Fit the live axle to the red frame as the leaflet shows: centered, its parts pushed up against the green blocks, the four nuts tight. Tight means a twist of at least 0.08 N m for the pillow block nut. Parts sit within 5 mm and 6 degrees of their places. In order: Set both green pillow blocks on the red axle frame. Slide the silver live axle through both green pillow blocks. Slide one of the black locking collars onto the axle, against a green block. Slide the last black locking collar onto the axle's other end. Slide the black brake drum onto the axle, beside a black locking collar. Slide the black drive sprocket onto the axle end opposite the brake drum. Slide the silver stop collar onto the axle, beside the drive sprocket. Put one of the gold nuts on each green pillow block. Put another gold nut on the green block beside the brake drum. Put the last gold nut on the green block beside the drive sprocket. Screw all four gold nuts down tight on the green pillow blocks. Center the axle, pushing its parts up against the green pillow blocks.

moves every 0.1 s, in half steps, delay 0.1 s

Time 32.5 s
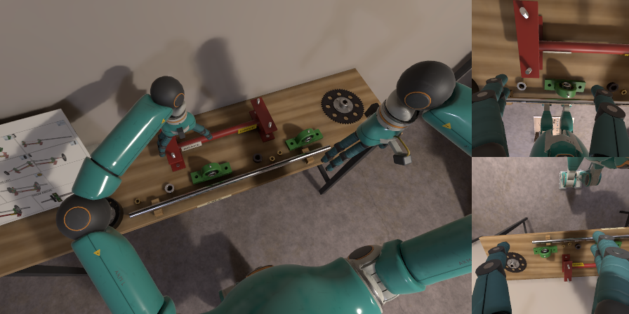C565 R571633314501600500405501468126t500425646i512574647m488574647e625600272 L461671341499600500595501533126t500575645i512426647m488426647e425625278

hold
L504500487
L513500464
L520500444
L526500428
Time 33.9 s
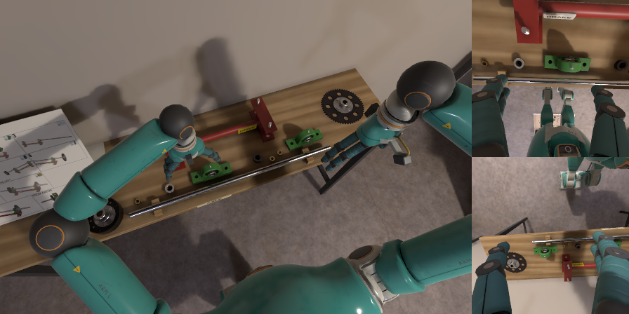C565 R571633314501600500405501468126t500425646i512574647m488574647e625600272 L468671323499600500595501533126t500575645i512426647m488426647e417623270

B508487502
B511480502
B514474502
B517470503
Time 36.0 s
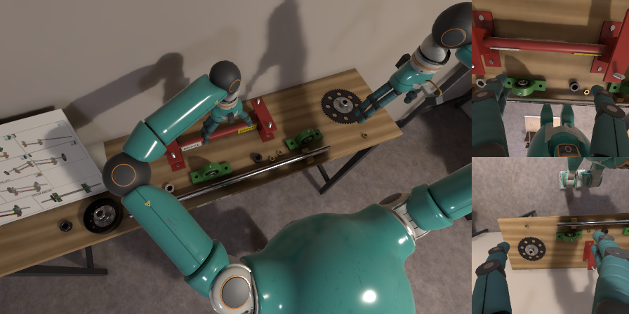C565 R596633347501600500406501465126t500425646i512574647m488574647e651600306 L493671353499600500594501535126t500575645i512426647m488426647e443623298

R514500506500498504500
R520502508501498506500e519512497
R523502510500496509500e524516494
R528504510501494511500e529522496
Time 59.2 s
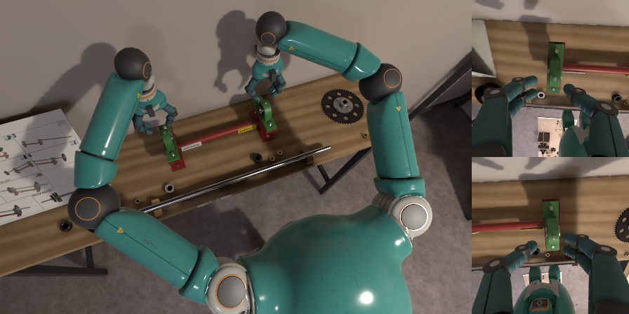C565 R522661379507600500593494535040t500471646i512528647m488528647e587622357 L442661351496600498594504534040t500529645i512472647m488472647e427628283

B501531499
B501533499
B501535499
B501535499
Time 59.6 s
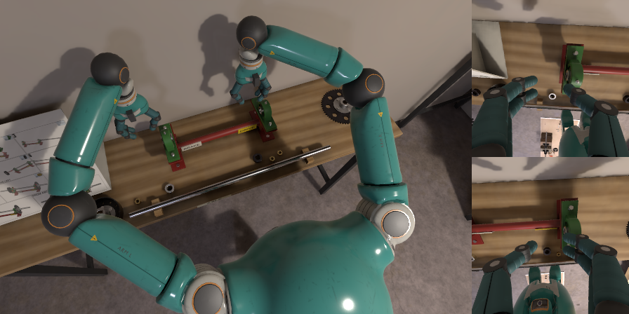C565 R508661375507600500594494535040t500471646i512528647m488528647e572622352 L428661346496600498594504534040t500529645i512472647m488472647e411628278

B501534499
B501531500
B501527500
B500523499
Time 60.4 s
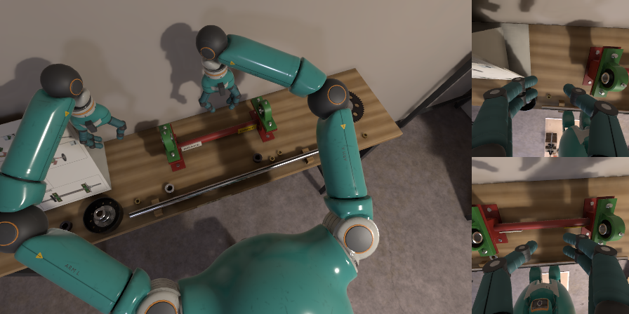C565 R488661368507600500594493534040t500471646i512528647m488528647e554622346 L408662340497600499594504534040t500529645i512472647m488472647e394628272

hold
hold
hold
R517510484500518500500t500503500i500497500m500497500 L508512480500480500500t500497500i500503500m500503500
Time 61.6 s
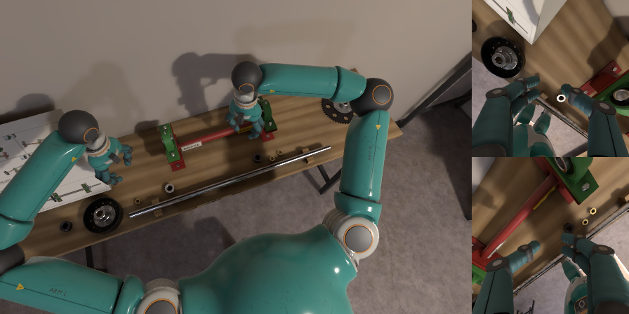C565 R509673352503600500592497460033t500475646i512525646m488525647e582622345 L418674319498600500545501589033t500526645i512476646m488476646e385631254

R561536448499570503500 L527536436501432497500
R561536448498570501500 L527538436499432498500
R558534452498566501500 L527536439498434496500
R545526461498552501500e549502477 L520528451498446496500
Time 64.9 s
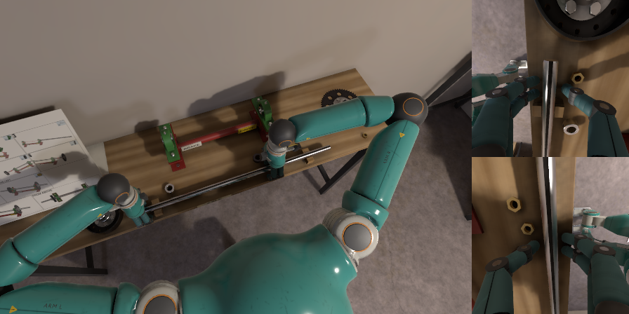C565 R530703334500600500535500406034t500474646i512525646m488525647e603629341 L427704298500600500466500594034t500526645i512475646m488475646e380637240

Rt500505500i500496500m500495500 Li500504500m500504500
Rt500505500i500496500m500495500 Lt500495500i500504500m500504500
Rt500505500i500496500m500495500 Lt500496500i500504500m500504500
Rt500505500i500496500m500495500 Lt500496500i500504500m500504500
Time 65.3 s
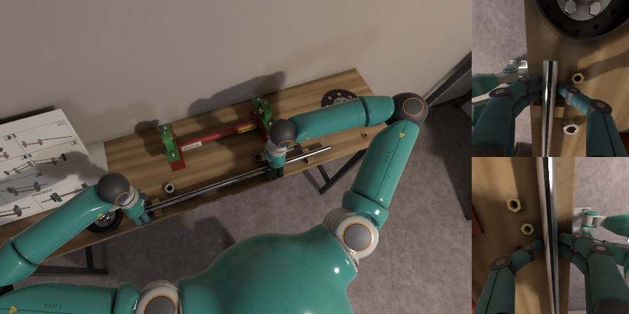C565 R530703334500600500535500406022t500480646i512520646m488519647e603629341 L427704298500600500466500594023t500520645i512480646m488480646e380637240

Rt500505500i500496500m500495500 Lt500496500i500504500m500504500
Rt500505500i500496500m500495500 Lt500496500i500504500m500504500
Rt500505500i500496500m500495500 Lt500496500i500504500m500504500
Rt500505500i500496500m500494500 Lt500496500i500504500m500504500
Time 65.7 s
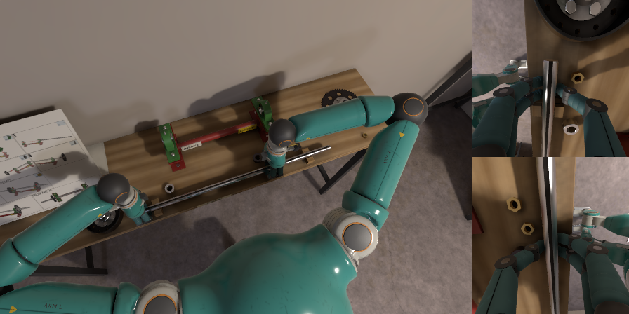C565 R530703334500600500535500406010t500487646i512515646m488513647e603629341 L427704298500600500466500594012t500515645i512485646m488485646e380637240

Rt500505500i500496501m500497500 Lt500496500i500504500m500504500
Rt500500499i500496500m500500499 Lt500496500i500504500m500504500
Rt500499499i500495500 Lt500496500i500505500m500505500
Ri500494499 Lt500495498i500503499m500504499
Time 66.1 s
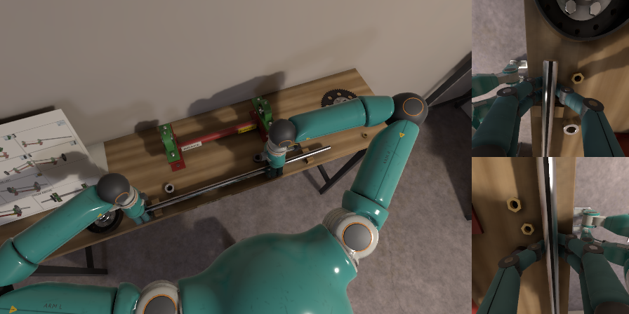C565 R530703334500600500535500406007t500488646i512512647m488512647e603629341 L427704298500600500466500594006t500511646i512488647m488488647e380637240

Rt500508497i500496498m500493498 Lt500484491i500512494m500512494
Rt500521491i500488494m500484494 Lt500474484i500520489m500520489
Rt500530483i500480489m500476489 Lt500472482i500522488m500522488
Rt500529482i500477488m500476488 Lt500479487i500519490m500519490
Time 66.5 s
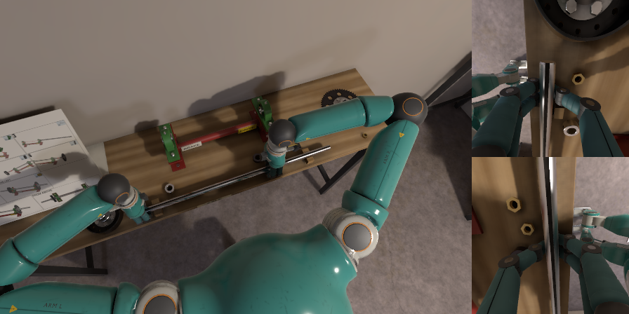C565 R530704334500600500534500406000t500496643i512507645m488507645e603630341 L427705298500600500466500594000t500500640i512496643m488496643e380637240

Rt500524484i500479489m500478488 Lt500482488
Rt500520487 Lt500508505i500496503m500496503
Lt500497499i500504499m500504499
Lt500486491i500513493m500513493
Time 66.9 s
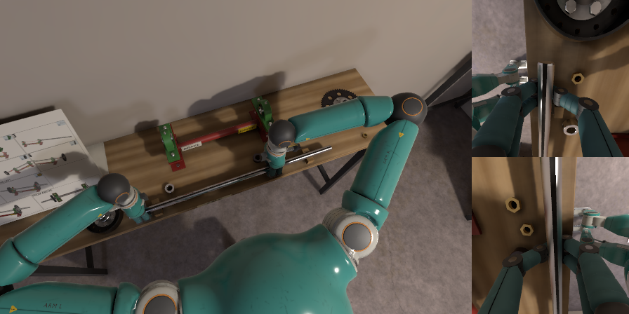C565 R530704334500600500535500406000t500500641i512504644m488504644e603630341 L427704298500600500466500594000t500503642i512495645m488494645e380637240

Lt500497499i500503499m500503499
Lt500488493i500511495m500511495
Lt500480486i500518490m500518490
L501496497t500479485m500519489
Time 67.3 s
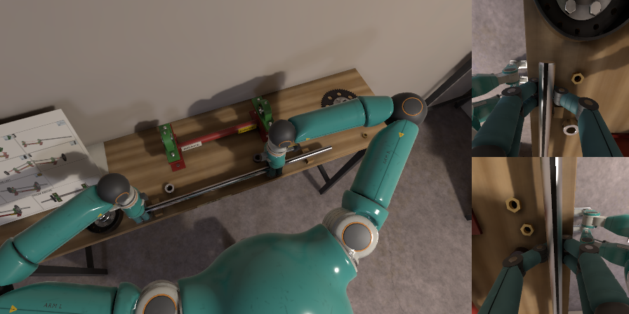C565 R530704334500600500535500406000t500500641i512504644m488504644e603630341 L427704298500600500466500594000t500501642i512496644m488496644e380637240

Lt500479486i500519490m500519490
Lt500481487
L500496500i500517491
Lt500481487i500517490
R500490500 L500494500
R500478500 L500482500
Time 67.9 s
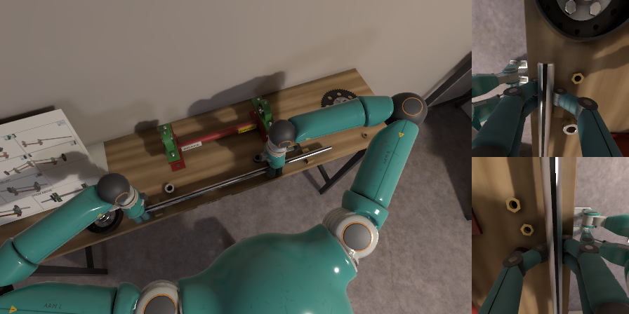C565 R530704334500600500535500406000t500500641i512504644m488504644e603630341 L427704298500600500466500594000t500499641i512498644m488498644e380637240

R501464502 L501468502
R502456504 L504460503
R504444507 L505454506
R506434512 L506442511
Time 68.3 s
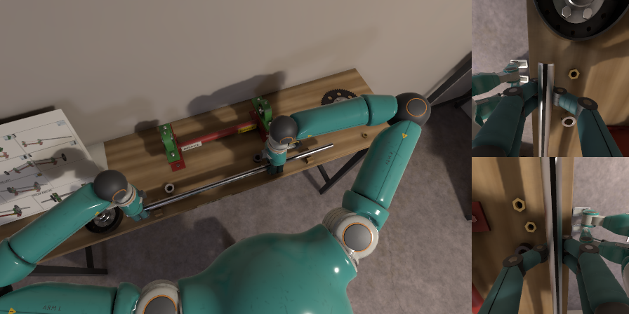C565 R530699335500600500534500406000t500500641i512504644m488504644e604628340 L427699299500600500466500594000t500499641i512498644m488498644e381636240

R508426516 L508432516
R509422518 L509426518e510474520
R508422520 L509426518
R508436516e509482486 L507440514
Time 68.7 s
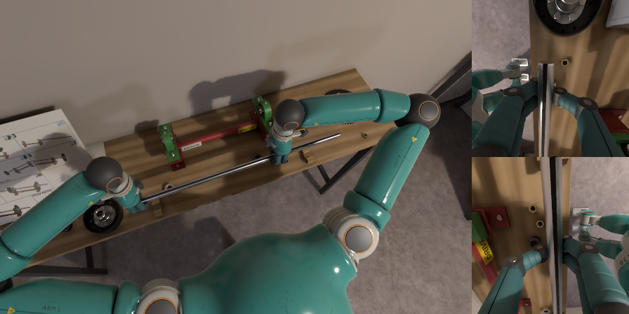C565 R531685338500600500534500406000t500500641i512504644m488504644e607625337 L429685302500600500466500594000t500499641i512498644m488498644e382632243

R506454511500500500500e503484489 L506458511
R503474505 L503478505
hold
hold
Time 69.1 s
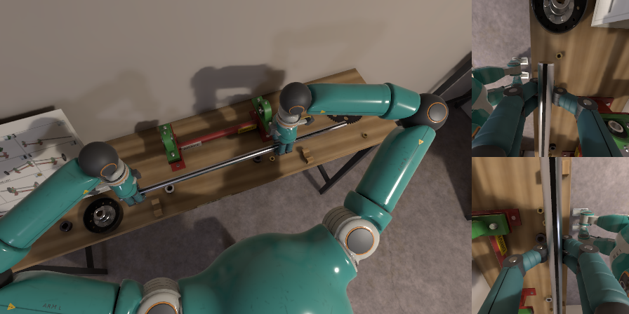C565 R533676341500600500534500406000t500500641i512504644m488504644e608622335 L430676304500600500466500594000t500499641i512498644m488498644e384629247

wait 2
R499494498
L499500498
R501494497
R501494497
hold
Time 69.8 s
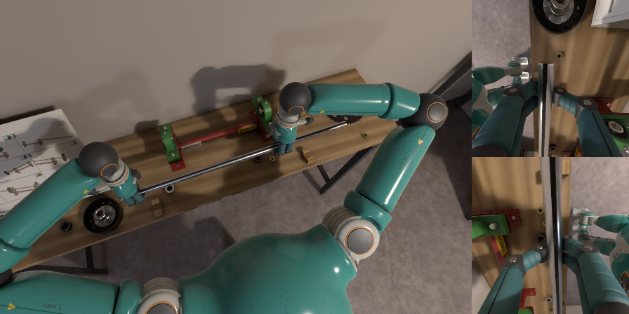C565 R533676341500600500534500406000t500500641i512504644m488504644e607622335 L430677304500600500466500594000t500499641i512498644m488498644e384629247

hold
B500498500
B500495500
B500490500
B500485500
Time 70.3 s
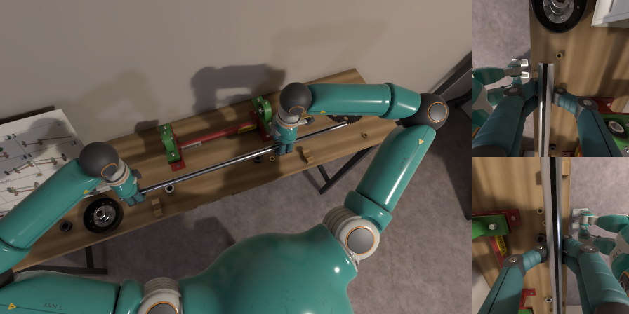C565 R533676341500600500534500406000t500500641i512504644m488504644e608622335 L431677305500600500466500594000t500499641i512498644m488498644e385629247

B500479500
B500475500
Lm500518490 B500471500
B500468499
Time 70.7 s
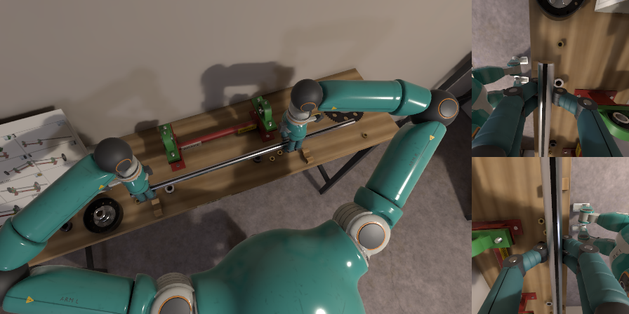C565 R541676344500600500534500406000t500500641i512504644m488504644e616622338 L438677307500600500466500594000t500499641i512498644m488498644e392629250

B500465499
B501464500
B501463500
B500463500
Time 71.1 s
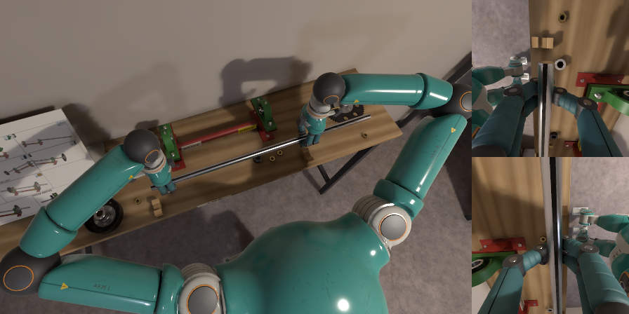C565 R557676350500600500534500406000t500500641i512504644m488504644e634622344 L454676313500600500466500594000t500499641i512498644m488498644e410629257

B500464500
B500466500
B500468500
B500471500
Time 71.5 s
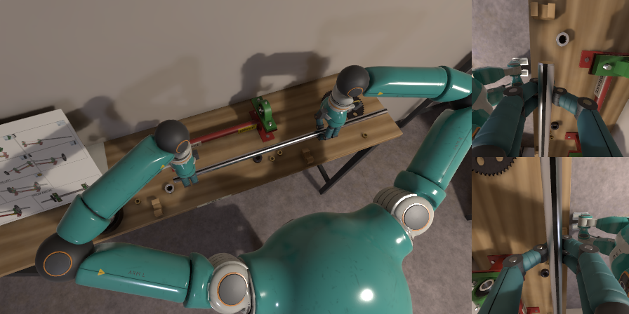C565 R571676355500600500534500406000t500500641i512504644m488504644e648622349 L469676319500600500466500594000t500499641i512498644m488498644e424629262

B500474500
B500479499
B500484500
B500489500
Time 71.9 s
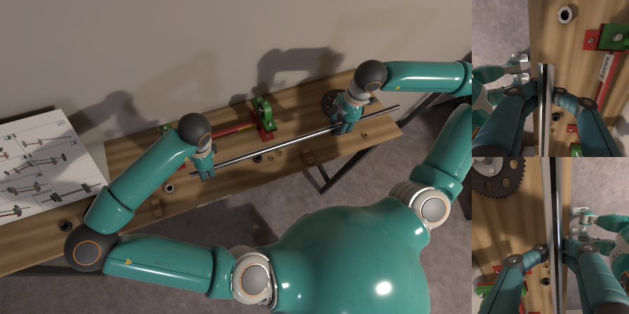C565 R581676358500600500534500406000t500500641i512504644m488504644e655622352 L478676322500600500466500594000t500499641i512498644m488498644e431629264

B500494500
hold
Li500517491
hold
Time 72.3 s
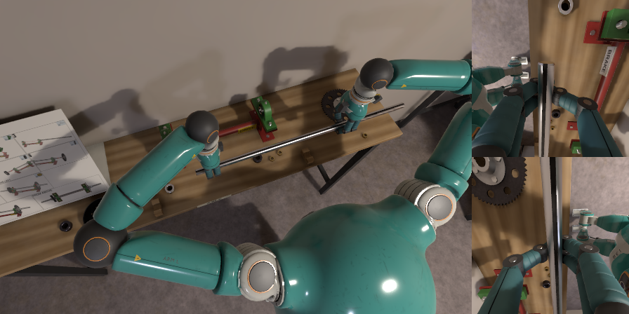C565 R583676359500600500534500406000t500500641i512504644m488504644e658622353 L481676323500600500466500594000t500499641i512498644m488498644e434629266

hold
Lt500480487
Li500517490
hold
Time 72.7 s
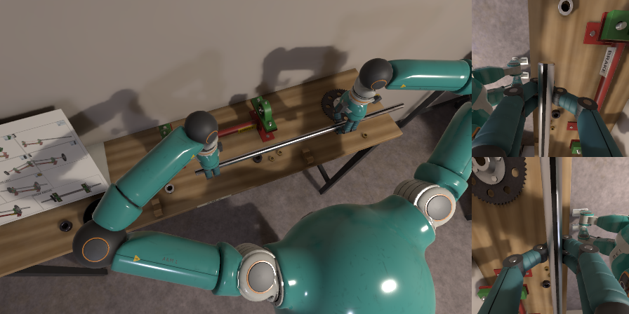C565 R583676359500600500534500406000t500500641i512504644m488504644e658622353 L481677323500600500466500594000t500499641i512498644m488498644e434629265

Lt500480486i500518490
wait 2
R521494509 L521498509m500519489
R545494522 L544498520
R572496535 L571498533
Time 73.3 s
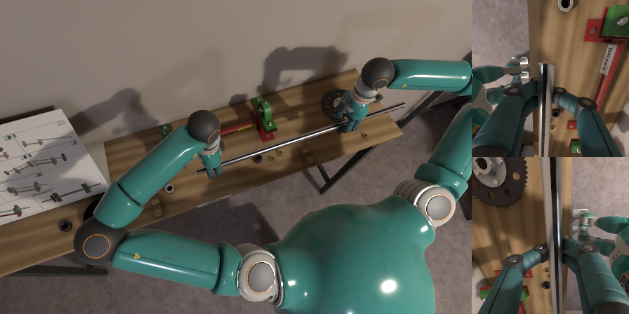C565 R587676361500600500534500406000t500500641i512504644m488504644e662624351 L485677325500600500466500594000t500499641i512498644m488498644e435628270

R590496543 L587498541
R599496547 L596498545e546478593
R599496547502500499500 L596498545e556476590
R599496547 L597498547e564478588
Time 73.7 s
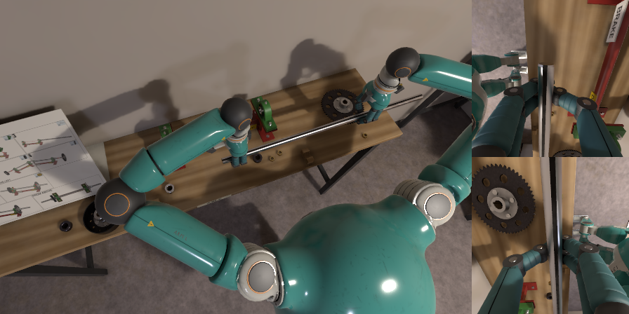C565 R605676370500600499534499406000t500500641i512504644m488504644e673629345 L502677333500600500466500594000t500499641i512498644m488498644e442625285

R599496547 L597498547e568482582
R598496553 L594500550e575486578
R593496557 L590500557e579492574
R582496570502500499500 L581500568e581498568
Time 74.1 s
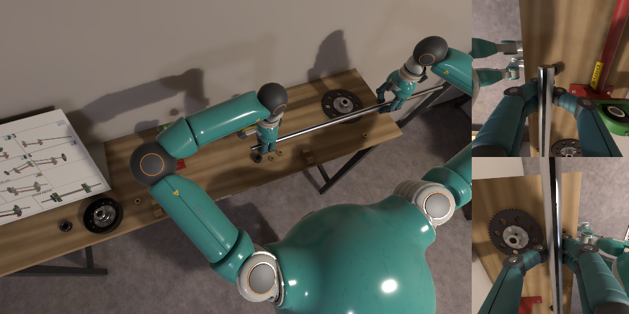C565 R625677381500600499534499406000t500500641i512504644m488504644e682635336 L522677344499600500466500594000t500499641i512498644m488498644e457621303

R569498581 L570500578e579504560
R553498588 L554500587e574508551
R539498588 L539500588
R524496571 L524500571
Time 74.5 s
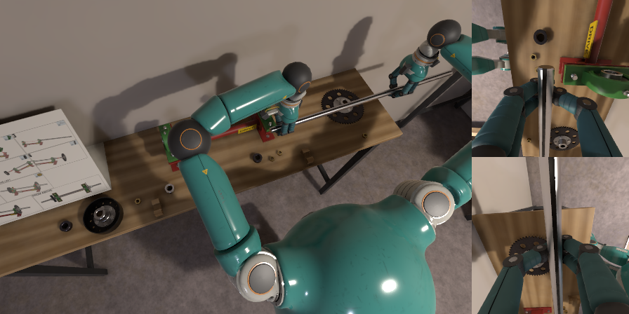C565 R640678401500600499534499406000t500500641i512504644m488504644e680635339 L538678364500600499466500594000t500499641i512498644m488498644e478623319

R513494550 L513500550
R506492524 L505498527
hold
R499492498502500499500
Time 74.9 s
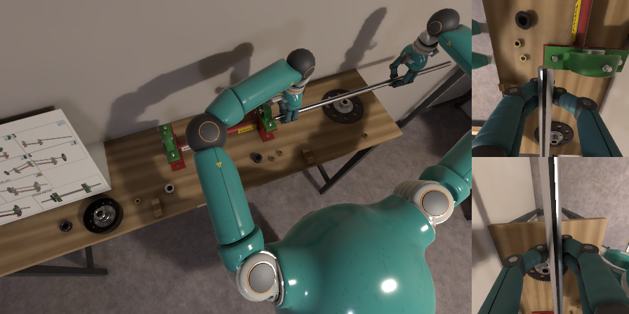C565 R642678408500600499534499406000t500500641i512504644m488504644e677635343 L540679371500600500466500594000t500499641i512498644m488498644e483624322

hold
hold
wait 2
R499492498 L496494497
hold
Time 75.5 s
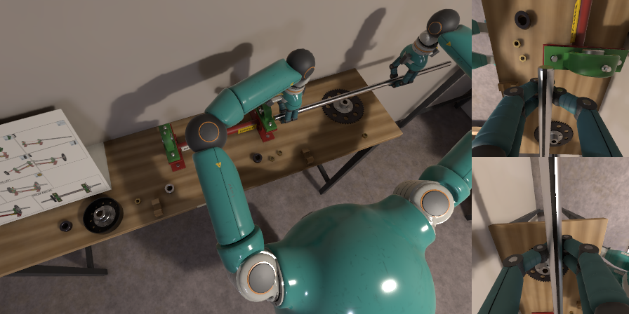C565 R642678408500600500534500406000t500500641i512504644m488504644e677635343 L539679371500600500466500594000t500499641i512498644m488498644e483624322

hold
L499496498
Lm500518490
R501494502 L501498502
R506500515 L507506519
R510508533 L513516538
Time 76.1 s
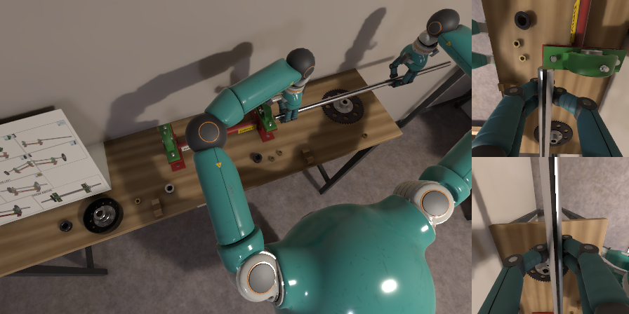C565 R642678409500600500534500406000t500500641i512504644m488504644e677635343 L539679371500600500466500594000t500499641i512498644m488498644e483624322

R514514544 L514522549
R512514545 L509522547
R503510537 L500516538
R495506530502500499500e476494519 L492512531
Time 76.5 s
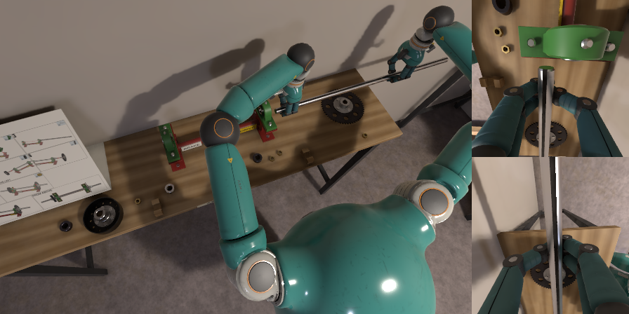C565 R644683418500600499534499406000t500500641i512504644m488504644e672635348 L542684381500600500466500594000t500499641i512498644m488498644e490629326

R491504525 L484510526
R489502522 L482510521
R488502515 L482504509
R487498509 L483498498
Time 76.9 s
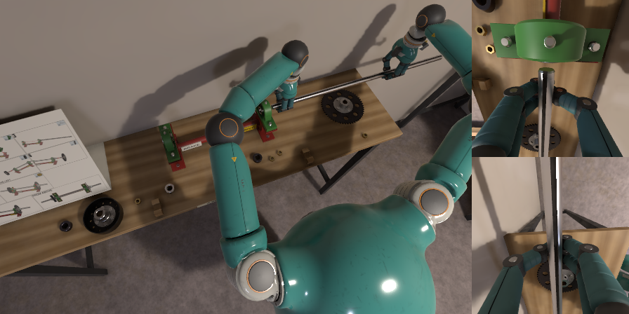C565 R642685423500600500534500406000t500500641i512504644m488504644e668635352 L539687387500600500466500594000t500499641i512498644m488498644e493632328

R485494501 L480496492
R486492494 L482496491
R485492492 L483496493
R487492493 L487498493
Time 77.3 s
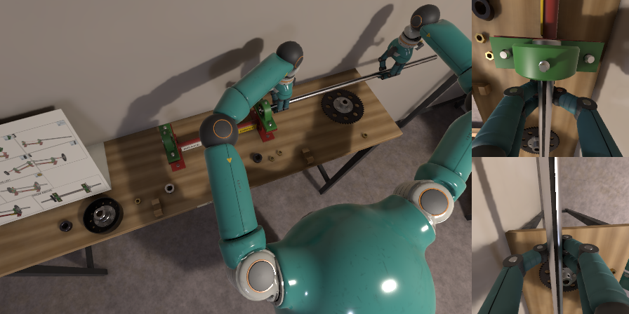C565 R639686424500600500534500406000t500500641i512504644m488504644e666635354 L535687386500600500466500594000t500499641i512498644m488498644e489632327

R485492492 L493504495
R486492494 L501510497
R488492495 Lm500518489
Lt500480486i500518490m500518490
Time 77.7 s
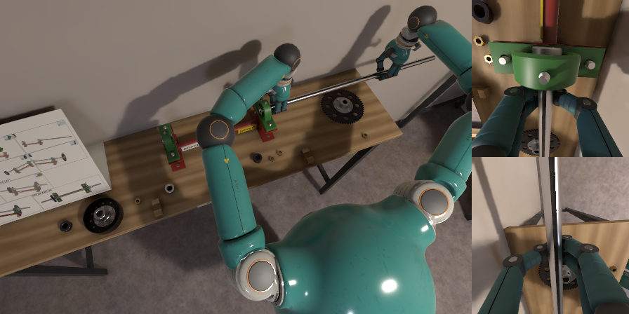C565 R637686423500600500534500406000t500500641i512504644m488504644e666635353 L534688385500600500466500594000t500499641i512499644m488499644e487632327

L500502500
hold
hold
L499500498
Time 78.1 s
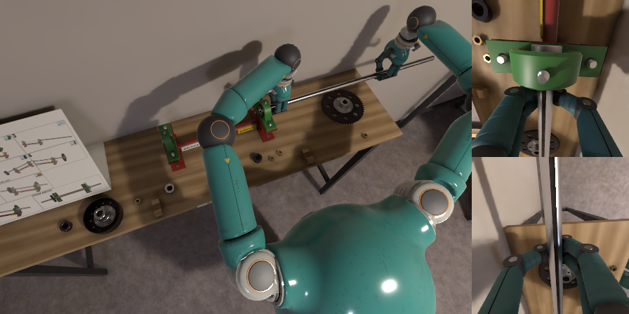C565 R636686423500600500534500406000t500500641i512504644m488504644e666635353 L535689385500600500466500594000t500498641i512499644m488499644e488633327

hold
Lt500482488i500516491m500516491
Lt500487492i500511494m500511494
Lt500493496i500506497m500506497
R499490498 Lt500499499i500501500m500501500
Lt500505501i500497501m500497501
Lt500506502i500496502m500496502
hold
Li500497501m500497501
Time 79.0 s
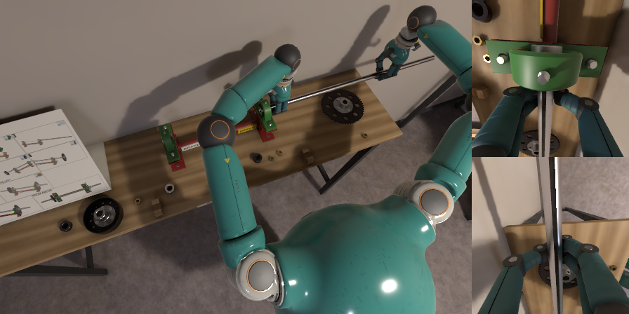C565 R636686423500600500534500406000t500500641i512504644m488504644e666635353 L535689385500600500466500594000t500502642i512496645m488496645e488633327

hold
Lt500504501i500497500m500497500
Lt500510502i500491501m500491501
Lt500518502i500485501m500485501
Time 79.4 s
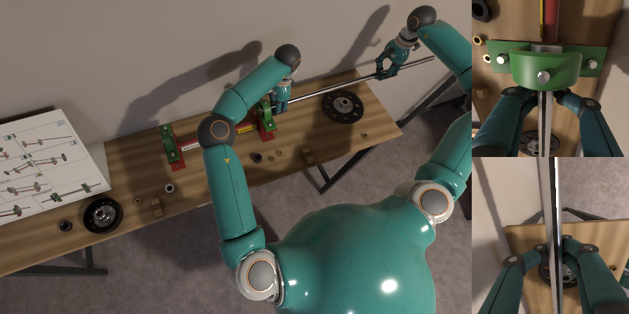C565 R636686423500600500534500406000t500500641i512504644m488504644e666635353 L535689385500600500466500594000t500506643i512493646m488493646e488633327

Lt500518501i500484500m500484500
Li500489500
hold
Lt500501500m500498500
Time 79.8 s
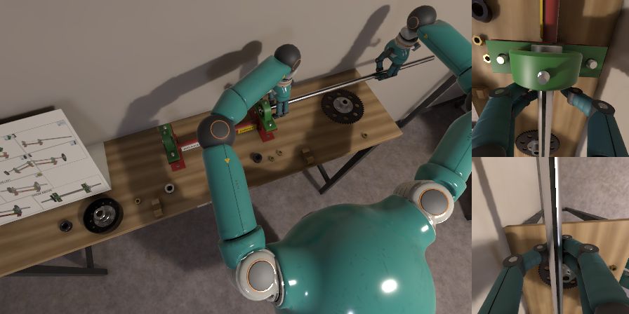C565 R636686423500600500534500406000t500500641i512504644m488504644e666635353 L535689385500600500466500594031t500525645i512477647m488477647e488633327

hold
L501484497t500504501i500496500m500496500
L502460499
L502430499
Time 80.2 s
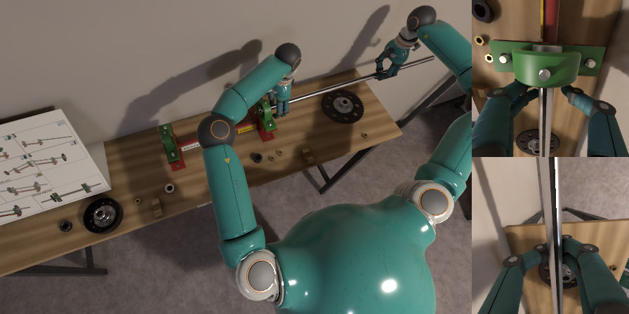C565 R636686423500600500534500406000t500500641i512504644m488504644e666635353 L535685386500600500466500594037t500528646i512474647m488474647e489631327

L502408499
R488492495 L484410490
R471492488 L448434478
R452490482 L414460466
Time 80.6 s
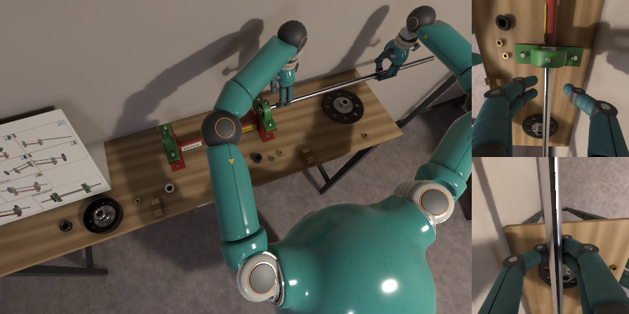C565 R635686422500600500534500406000t500500641i512504644m488504644e666635353 L533669384500600500466500594040t500529646i512472647m488472647e491625325

R440490480 L399482458
R439492478 L396494457e409490451
R441492477 L396498457
R441492477498500501500 L396496457
